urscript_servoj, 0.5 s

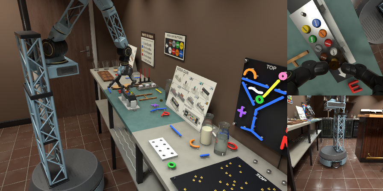R joints 56 36 28 130 -45 23 -125, 473 -261 1012, 1 -1 -100, -70 71 -1, 22, tips 0 -24 158, 30 124 158, 0 22 160, -30 125 157. Torso joints 680. Base. Camera -292 -1566 1554, 54 76 -37, 81 -58 0
servoj([0.9829, 0.6337, 0.4861, 2.2652, -0.7937, 0.4033, -2.1790])
rq_move(217)
set_thumb([0.000, -0.024, 0.158])
set_index([0.030, 0.124, 0.158])
set_middle([0.000, 0.022, 0.160])
set_ring([-0.030, 0.125, 0.157])
set_torso([0.680])
set_base([0.000, 0.000, 0.0000])

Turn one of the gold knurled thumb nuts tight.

servoj([0.9922, 0.6376, 0.4926, 2.2620, -0.7800, 0.4058, -2.1801])
rq_move(233)
set_thumb([0.000, -0.019, 0.158])
set_middle([0.000, 0.017, 0.160])
set_ring([-0.030, 0.124, 0.157])
set_base([0.000, 0.000, 0.0003])
